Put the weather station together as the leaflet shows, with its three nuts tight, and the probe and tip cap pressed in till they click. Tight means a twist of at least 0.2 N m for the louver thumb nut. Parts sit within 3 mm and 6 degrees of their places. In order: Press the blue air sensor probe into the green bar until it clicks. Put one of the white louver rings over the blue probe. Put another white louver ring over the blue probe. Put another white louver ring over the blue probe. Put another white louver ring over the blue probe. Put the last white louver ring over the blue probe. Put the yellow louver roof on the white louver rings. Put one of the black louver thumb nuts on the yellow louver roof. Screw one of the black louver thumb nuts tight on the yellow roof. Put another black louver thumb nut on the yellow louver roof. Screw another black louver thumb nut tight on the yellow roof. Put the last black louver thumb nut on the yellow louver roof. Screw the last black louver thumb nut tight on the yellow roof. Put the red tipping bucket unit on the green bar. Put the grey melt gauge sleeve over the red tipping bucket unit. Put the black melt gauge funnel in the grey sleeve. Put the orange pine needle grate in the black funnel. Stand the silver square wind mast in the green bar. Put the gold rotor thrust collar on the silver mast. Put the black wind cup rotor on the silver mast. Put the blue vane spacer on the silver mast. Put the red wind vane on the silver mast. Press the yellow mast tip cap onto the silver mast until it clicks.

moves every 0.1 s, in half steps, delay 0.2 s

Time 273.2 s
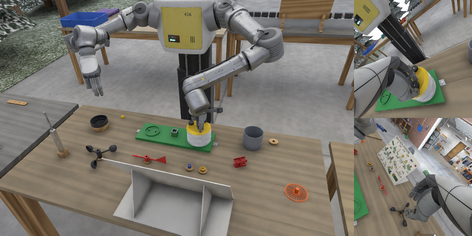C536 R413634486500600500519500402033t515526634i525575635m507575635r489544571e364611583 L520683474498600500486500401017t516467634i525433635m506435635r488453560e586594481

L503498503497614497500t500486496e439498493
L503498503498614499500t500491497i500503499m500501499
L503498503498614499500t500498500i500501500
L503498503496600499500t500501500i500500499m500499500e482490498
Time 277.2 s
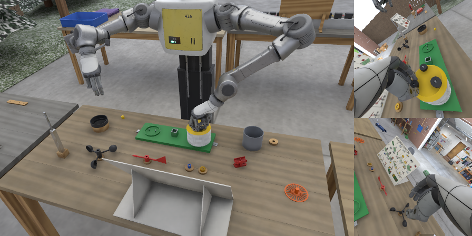C536 R413633486500600500518500402033t515526634i525575635m507575635r489544571e364612583 L520683474500600501600500504017t516465634i525431635m506431634r489456567e618588495

L501498504501566498500t500486496r500499497e483540486
L500496506502582501500t500486496r500499497
L500496506502596501500t500486496r500499497
L500498506503606499500t500487496r500499498e427548466
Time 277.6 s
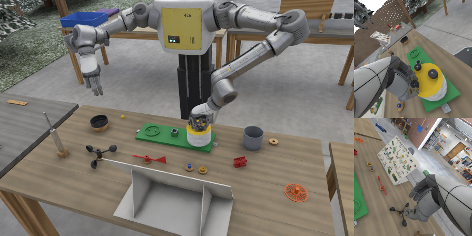C536 R412633486500600500519500402033t515526634i525575635m507575635r489544571e364611583 L520683474501600499593499462017t516465634i526431635m506432634r489455563e610583491

L500496506503610499500t500487496r500499499
L500496506501612498500t500486496e404522465
L502498507501612498500t500486495
L503496505499614497500t500485495i499506498m500504498e401514474
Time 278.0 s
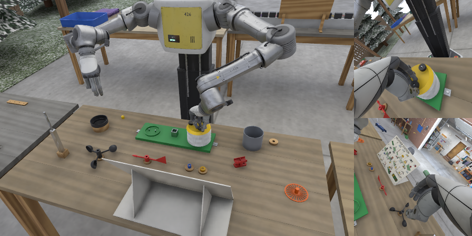C536 R412634486500600501519501402033t515526634i525575635m507575635r489544571e364611583 L520683474499600500541500409017t516466634i526432635m506433634r489454560e599593485

L503498505499614497500t500485496i499505499m500503499e409504481
L503498505499612497500t500484495e413490484
L504496506499612497500t500484495i499505498
L505496504497612497500t500485495e446490493
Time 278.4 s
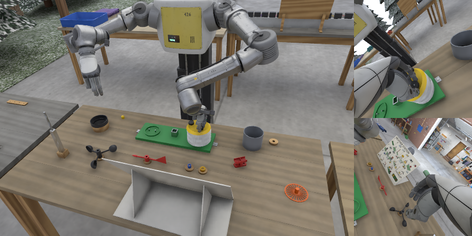C536 R412634486500600501519501402033t515526634i525575635m507575635r489544571e364611583 L520683474498600501460500408017t516467634i526433635m506433634r489453560e581595480

L505498504497612497500t500492498i500502499m500501499
L505498504496612499500t500500501i500500501m500500499e473490498
L504496501498564499500t500501500m500499500
L504498501498478499500i500499500m500499500
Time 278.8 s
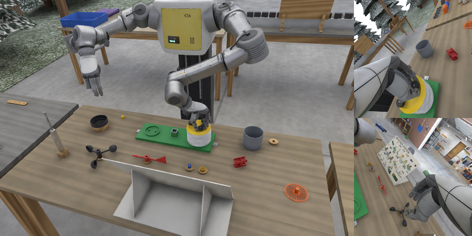C536 R412634486500600500519500402033t515526634i525575635m507575635r489544571e364612583 L520683474499600501406500466018t516467634i526432635m506433634r489453560e571593479

L504500501498412499500t500500499m500498500
L502500501500390500500i500498499e518512502
L503500499500386500500t500502500i500496500m500497501
L504498499500386500500
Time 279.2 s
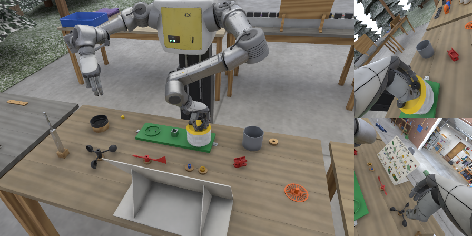C536 R412633486500600500519500402033t515526634i525575635m507575635r489544571e364611583 L520683475500600500415500447022t515470634i526431635m506432634r489453560e571593479

L504498501500386500500e562502510
L504498501499386502500m500499500r500502504
L504498499499386502500m501498500r500501506e580492518
L504498499499388502500r500501506
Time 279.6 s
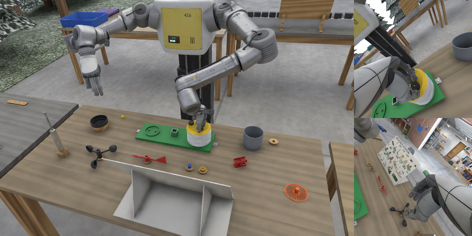C536 R413633486500600500519500402033t515526634i525575635m507575635r489544571e364611583 L520683475501600500481500402027t515472634i526428635m506429635r489454560e580594480

L503498499499386502500r500501505e589484529
L502496501499386502500i500499500r500501504
L504498501499392502500t501495500i500503500m500503500r500501504e572468532
L503500503499404502500t501494500i500505500m500504500
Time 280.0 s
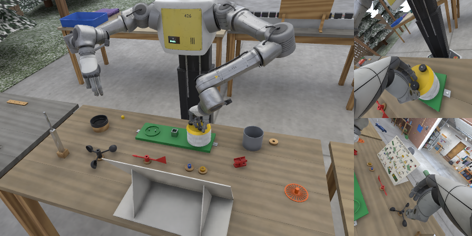C536 R413633486500600500519500402033t515526634i525575635m507575635r489544571e364612583 L520683474501600500559499419028t515472634i526428635m507428635r489456568e597591484

L503498499497412503500m500504500e530450518
L502498501497426503500t500499499i499500500m499500500
L501496503497444503500t500494498i499502499m500502499r500500499
L499496508499454504500t501489496i499506498m500505498r500500497e536526520
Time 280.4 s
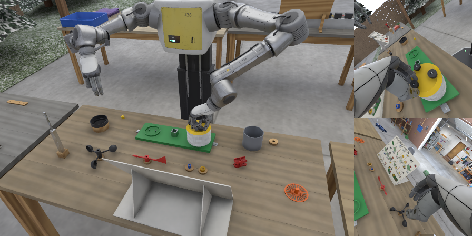C536 R413633486500600500519500402033t515526634i525575635m507575635r489544571e364611583 L520684474502600500597498475020t516467634i526430636m507430635r489456571e609582490

L499496508501456504500t501486496i499508498m500506498e562570530
L500496506499456504500t501486496i499506498m500504498r500500497e559584532
L500496506497468503500t501486496i499507498m500504498r500500497
Lt501486496m500505498r500500497
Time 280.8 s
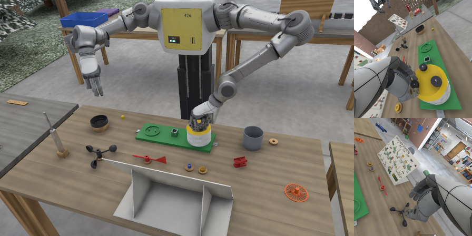C536 R413633486500600501519500402033t515526634i525575635m507575635r489544571e364612583 L520683474502600501600498509018t516465633i526431635m507432634r489456568e616585494

Lt501487496i499508498r500499497
Lt501487496r500499497
Lt501486496r500499497
L498496506501514503500t501486496r500499497
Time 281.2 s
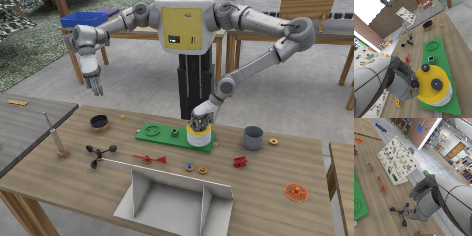C536 R413633486500600500519500402033t515526634i525575635m507575635r489544571e364611583 L520683474501600500598499519017t516465634i526431635m507432634r489456564e620592497

L498496506502530501500t501486496
L498498508500538500500t501487496r500499498
L498498506500540500500t501487496r500499499
L499496504500540500500t501487496e438440471
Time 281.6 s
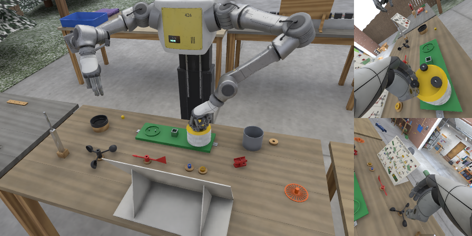C536 R413633486500600501519500402033t515526634i525575635m507575635r489544571e364611583 L520683474500600500600500505017t516465634i526431635m507432634r489454561e617587495

L501496504499544497500t501486496
L500498506499562497500t500487496
L500496506503578499500t500487496
L500496506504590501500t500488497i499507498m500504499e459556476
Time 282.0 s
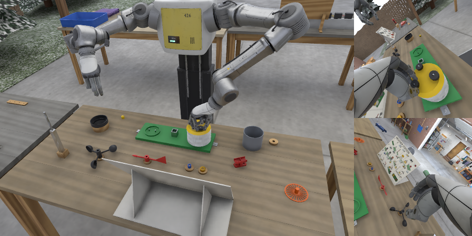C536 R412634486500600500519500402033t515526634i525575635m507575635r489544571e364612583 L520683474501600499597499474017t516465634i526431635m507432634r489454560e608577490

L500496506502602501500t500486496i499508498m500505498
L499496508501610498500t500486496
L501498509501612498500t500486495i499507498e404530467
L502498507501612498500t501485495e402518470
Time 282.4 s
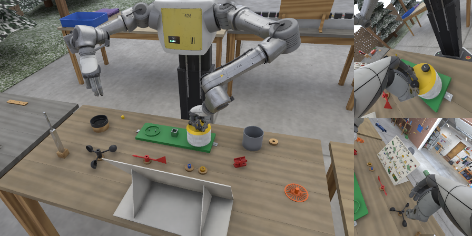C536 R413634486500600501519501402033t515526634i525575635m507575635r489544571e364611583 L520683474499600499558500419017t516466634i526431635m507433634r489454560e601588486

L503498505499612497500t501484495i499505498m500503499
L503498503499614497500t501484495e411508482
L503498503497614497500t501483495i499504499e416490486
L503498503497612497500t501483495e425484491
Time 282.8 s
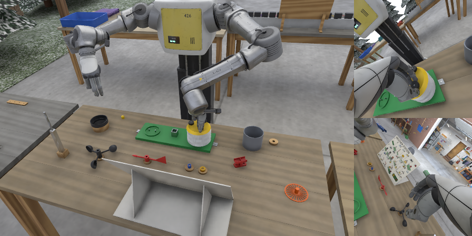C536 R413634486500600500519500402033t515526634i525575635m507575635r489544571e364612583 L520683474498600500481500402018t516467634i526433635m507434634r489454560e584593481

L505498504497612497500t501484495
L505498504497614497500t500492498i500503499m500501500e457490497
L506498502496614499500t500501500i500501500m500501500
L504498501498564499500i500499500m500499500
